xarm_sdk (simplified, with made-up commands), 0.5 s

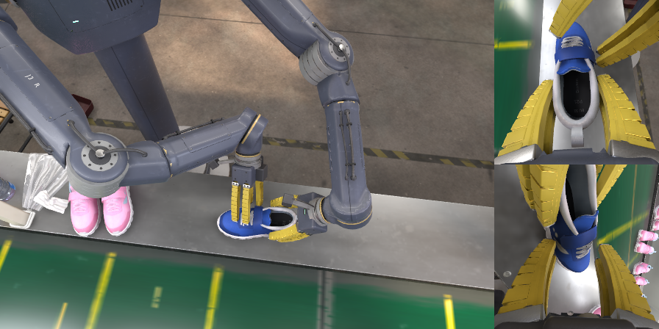R 576 116 67, 57 -30 -76, 44 -67 59, 71. L 633 173 52, -34 -55 -77, -85 52 0, 67. Camera 800 -1 952, -36 19 -91, 46 89 0
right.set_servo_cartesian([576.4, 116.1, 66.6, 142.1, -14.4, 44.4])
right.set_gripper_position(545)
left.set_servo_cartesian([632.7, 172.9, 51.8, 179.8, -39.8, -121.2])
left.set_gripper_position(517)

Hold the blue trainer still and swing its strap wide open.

right.set_servo_cartesian([582.9, 111.9, 81.8, 142.1, -14.5, 44.5])
right.set_gripper_position(541)
left.set_servo_cartesian([632.5, 172.9, 52.6, 179.8, -40.0, -121.2])
left.set_gripper_position(357)
